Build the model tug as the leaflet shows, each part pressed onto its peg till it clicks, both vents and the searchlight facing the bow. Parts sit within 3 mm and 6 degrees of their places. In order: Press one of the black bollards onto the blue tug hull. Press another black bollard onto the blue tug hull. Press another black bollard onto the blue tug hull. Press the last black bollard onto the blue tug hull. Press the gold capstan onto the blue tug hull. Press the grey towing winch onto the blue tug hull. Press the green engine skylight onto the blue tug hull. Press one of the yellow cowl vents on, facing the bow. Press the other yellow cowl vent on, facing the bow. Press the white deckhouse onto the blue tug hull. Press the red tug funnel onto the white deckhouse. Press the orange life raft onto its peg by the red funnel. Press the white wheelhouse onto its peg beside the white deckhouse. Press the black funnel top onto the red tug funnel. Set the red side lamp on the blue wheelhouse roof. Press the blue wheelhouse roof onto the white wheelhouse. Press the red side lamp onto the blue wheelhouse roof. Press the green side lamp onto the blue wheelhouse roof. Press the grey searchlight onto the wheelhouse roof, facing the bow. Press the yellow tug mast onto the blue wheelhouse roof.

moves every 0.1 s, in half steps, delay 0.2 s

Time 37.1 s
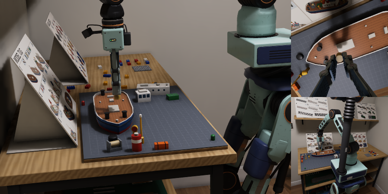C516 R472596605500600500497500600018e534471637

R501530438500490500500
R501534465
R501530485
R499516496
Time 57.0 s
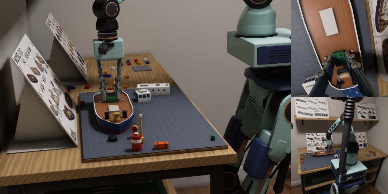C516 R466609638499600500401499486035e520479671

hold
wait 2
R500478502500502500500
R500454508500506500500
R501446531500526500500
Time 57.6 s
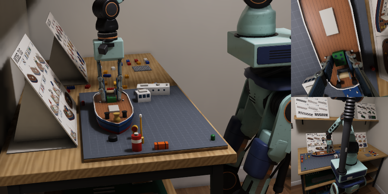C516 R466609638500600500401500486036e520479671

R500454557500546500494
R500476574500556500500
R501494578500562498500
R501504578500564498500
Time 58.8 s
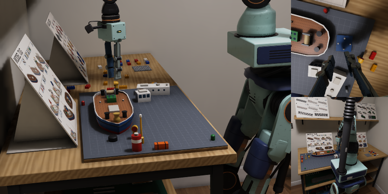C516 R466600678500600500446500584030e530469682

R500514557502544500500
R500520539502530500500
R500522520500516500500
R500514510500508500500
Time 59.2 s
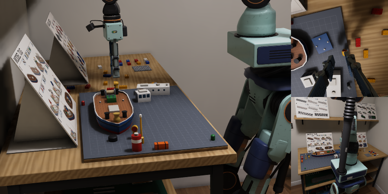C516 R467603693500600500484500599030e529471685

hold
hold
R500520498
R500540500500500502500
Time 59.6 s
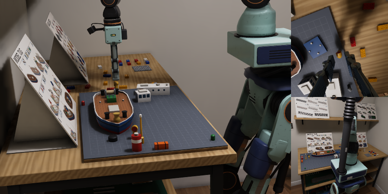C516 R467606696500600500493500600030e527473687

R500538500
R500522500
R500510500
hold
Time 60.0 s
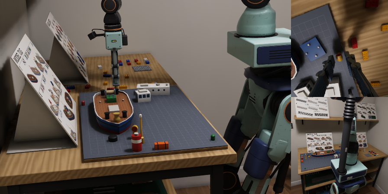C516 R467611696500600500493500600030e525476687

hold
R500500500500502500469
hold
hold
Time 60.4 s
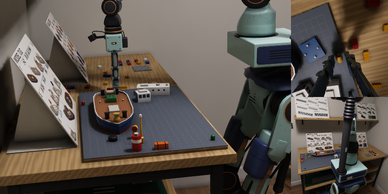C516 R467613696499600500493500600030e524477687

hold
hold
hold
hold
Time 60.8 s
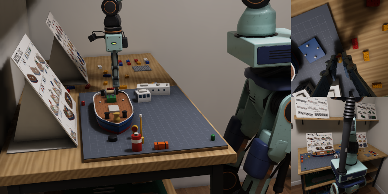C516 R466613696499600500493500600016e524477687

hold
R498478492500492500500
R497456478500484500500
R494448452500466500500
R490454426500446500500
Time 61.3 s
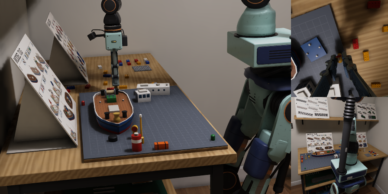C516 R466612696499600500491500600016e525476687

R488466417502436498500
R487474413500436498500
R485478413500436500500
R487480413500436500500
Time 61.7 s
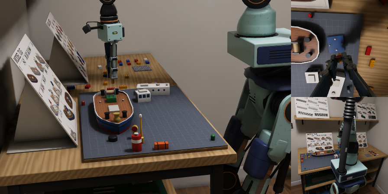C516 R464601679500600500451500587016e528471682

R487480413500436500500
R487480413498436500500
R485480415498436500500
R485482415500436500500
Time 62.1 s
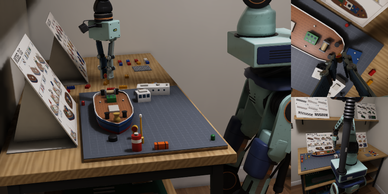C516 R461597660500600500416500554016e527471677

R487488413500434500500e482520483
R488498417500438500500
R490522437500454500500
R493544457498470500500
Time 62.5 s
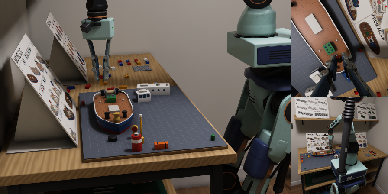C516 R458593644500600500401500514016e524473673

R496548480498484502500
R499536496
R500518500
R500506500
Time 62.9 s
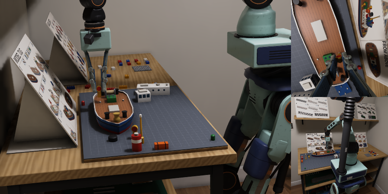C516 R456601634500600500401500488016e519480669

hold
hold
R502502500500500498500
R502508500
R500512500
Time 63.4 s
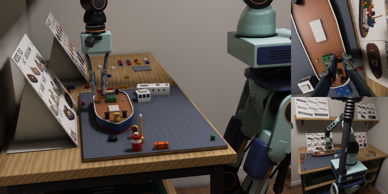C516 R456603634499600500401499488016e518481669

R500512500
hold
hold
R500500500
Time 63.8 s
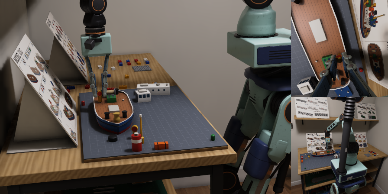C516 R457605634500600500401500488016e517482669

hold
R500502500
R502510500
R504520501
R504520501
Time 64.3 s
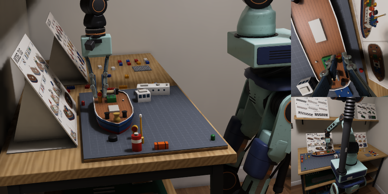C516 R457605634500600500401500488016e517482669

hold
hold
R502508500
R500498500
R500496500
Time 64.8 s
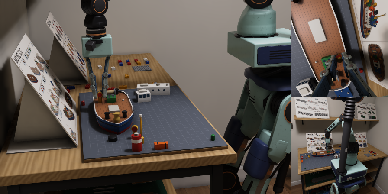C516 R457606634499600499401499488016e517482669

hold
hold
R500498500502500500510
R500498500502500500509
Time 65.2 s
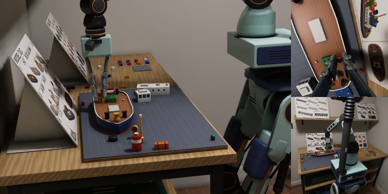C516 R457606634500600500401500488016e517483669

hold
R500502500
hold
hold
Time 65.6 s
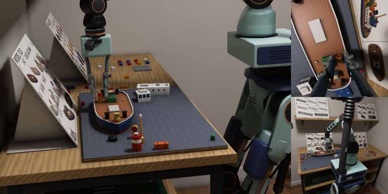C516 R457605634500600500401500488025e517483669

hold
R502478500
R505456493
R515450468498502500500
R528458439500504500505
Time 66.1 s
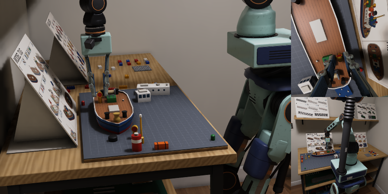C516 R457602634500600500401500489025e518482669

R536478420502506500500
R538498414500508500500
R540510413500508500500
R542510411500508500500
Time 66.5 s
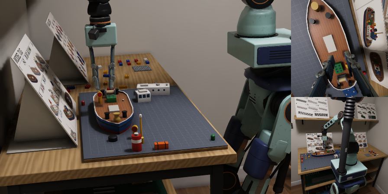C516 R462595622500600500400500491030e522476663

R542510413500508500500
R542512411498508500500
R538512414498508500500
R540510413500508500500
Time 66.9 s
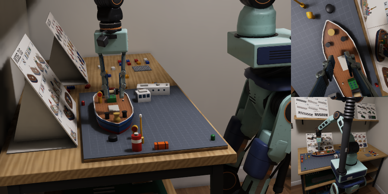C516 R472598601499600501400500498030e524477652

R540510411500508500500
R540512413500506500500
R535518425498506500500
R529520438498506500500
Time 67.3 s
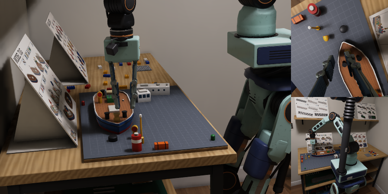C516 R480600582500600501400499504030e525479639

R518522461
R509520477
R502512491
R502504498
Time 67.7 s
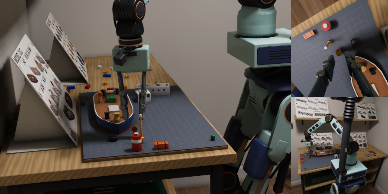C516 R486605570499600501400499507030e527484630

hold
hold
R498520500
R498540500
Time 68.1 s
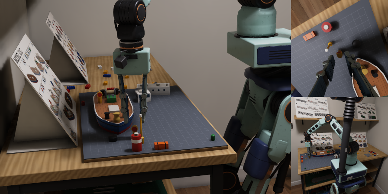C516 R486606569499600500400499507030e526485629

R500538500
R500524500
hold
hold
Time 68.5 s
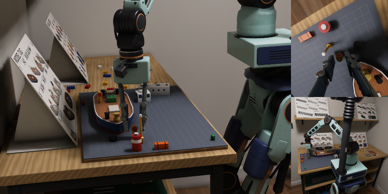C516 R486612569500600500400500507030e525488627

hold
R500500500500500500470
hold
hold
hold
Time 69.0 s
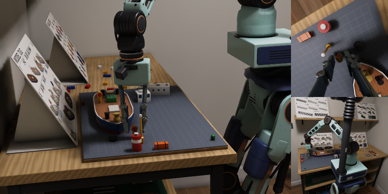C516 R486613569499600500400499507030e525489627

hold
hold
hold
hold
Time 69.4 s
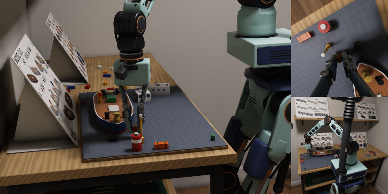C516 R486613569499600500400499507016e525489627

R500478500e499490513
R499452504e504476520
R496434521
R495432542500496498500
R490450566500494498500
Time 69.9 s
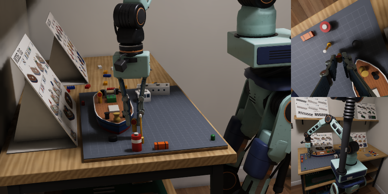C516 R486608570499600500400499507016e525486629

R486476587502492498500
R484494596502492498500
R485500598500492500500
R485502598500492500500
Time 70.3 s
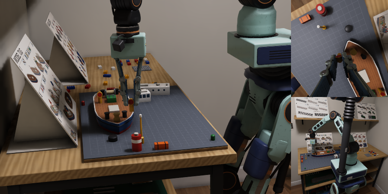C516 R484598583500600500400500503016e527477641

R483502598502492500500
R483502598502490500500
R485502598502490500500
R485502600502492500500
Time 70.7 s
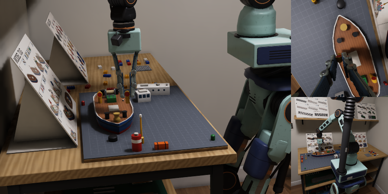C516 R480598604500600499400500497016e528472653

R484504594502492500500
R485510583500494500500
R488514568500494500500
R493520544
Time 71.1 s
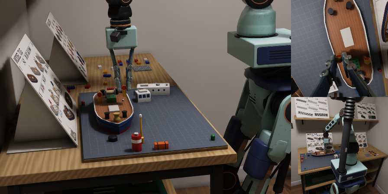C516 R477599628500600500401500489016e528469665

R497520523502498500500
R500514508
hold
R500500500
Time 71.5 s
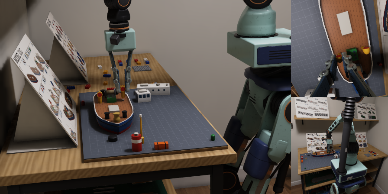C516 R476602637500600500401500487016e527470671

hold
hold
R500504500
R498508500
R498510500
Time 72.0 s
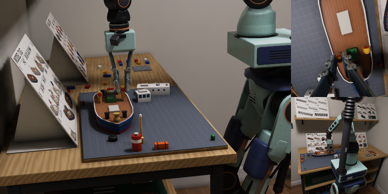C516 R475603637500600500401500487016e527470671

R500510498
hold
R500504500
hold
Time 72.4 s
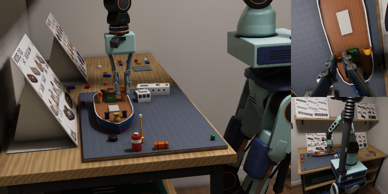C516 R475605636500600500401500487016e526472670

hold
R502510502
R502518502
R502518502
hold
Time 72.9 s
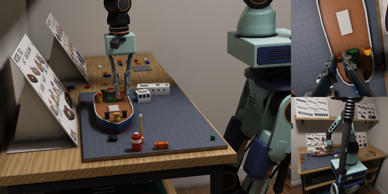C516 R475605637500600500401500487016e526472670

R502516502
R502516502500500500500
hold
hold
R500506502
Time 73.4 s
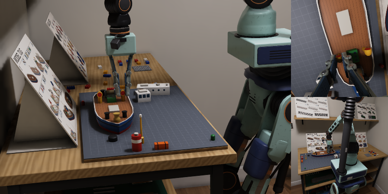C516 R475606636499600500401499487016e526472670

R500498500
R500496500
hold
hold
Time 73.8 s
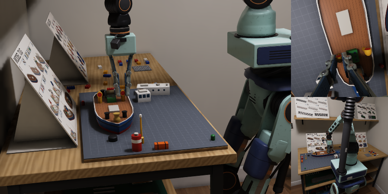C516 R475606636499600500401499487016e526472670

R500498500500500498510
R500500500500500498509
hold
hold
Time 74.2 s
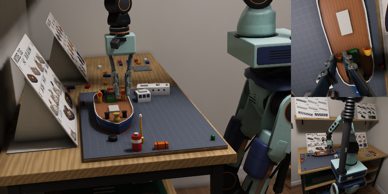C516 R475605636500600500401500487024e526472670

hold
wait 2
R500476502
R504452507500506500500
R516448527500530502500
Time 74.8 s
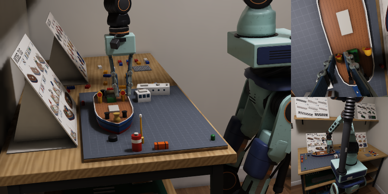C516 R475606636500600500401500487025e526472670

R527462547500552500540
R532482561500564500540
R534502562500566498540
R534512562500566498500
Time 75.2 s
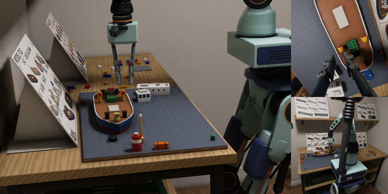C516 R479596642499600500400499508028e534464672

R535512564500566500500
R535512564502566500500
R535512564502568498500
R534512562500568498500
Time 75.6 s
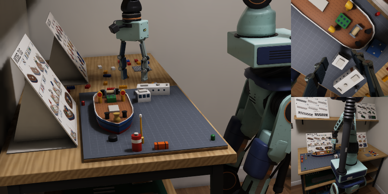C516 R486597656499600499416500554068e540460674

R534512562500566500500
R536512562500564500500
R534514562500564498500
R528516555502558498500
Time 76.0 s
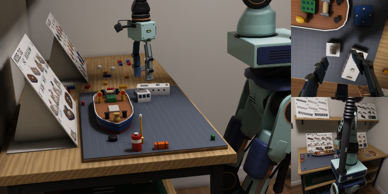C516 R493600668500600499448500586068e543458675

R524520546502548500500
R517524531502534500500
R513524520500520500500
R504514507500508500500
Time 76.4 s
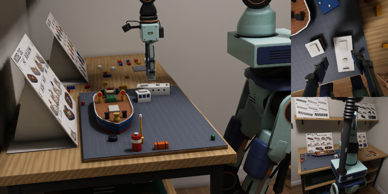C516 R500604681500600500495500600068e544457678

hold
R500500500
R500500500
R500504500
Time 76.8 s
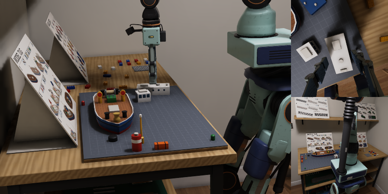C516 R502607684500600500505500600068e542459679

R500528500
R500550500
R498546500
R498526500
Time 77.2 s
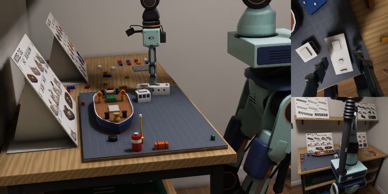C516 R502609684500600500505500600068e540460679

hold
R500502500
hold
R502500500502500500460
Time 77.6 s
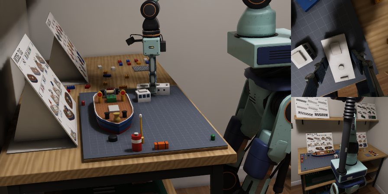C516 R501616684500600500505500600068e535465679

R500500500502500500460
R500500500500500500460
R500500502500500500460
R500500500500500500490
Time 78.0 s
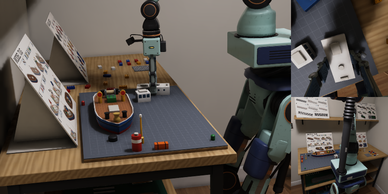C516 R501616684500600501505499600055e534465678

R500500500500500500490
R500500500498500500490
hold
R500500500500500500500
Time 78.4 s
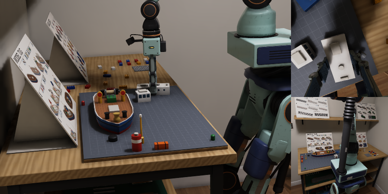C516 R502616684500600501505499600055e534465678

hold
hold
hold
hold
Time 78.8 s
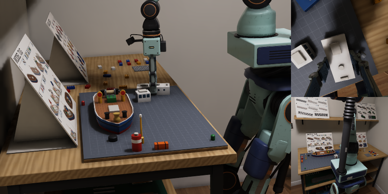C516 R502616684500600500505500600055e535464679

R500474500
R499448496500496500500
R491428477500484500500
R480424453500468500500
R466442430500450500500
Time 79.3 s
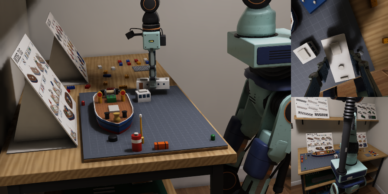C516 R501609683500600500502500600055e539461678

R459468415500438500500
R455484407500432498500e482508485
R457488405500432498500e475514487
R457490407498434500500
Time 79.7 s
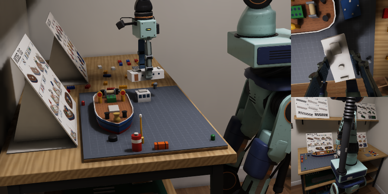C516 R494598667500600501463499593055e546456673

R457488405498432502500
R457488405498432500500
R457488407500432500500
R455488406498432500500
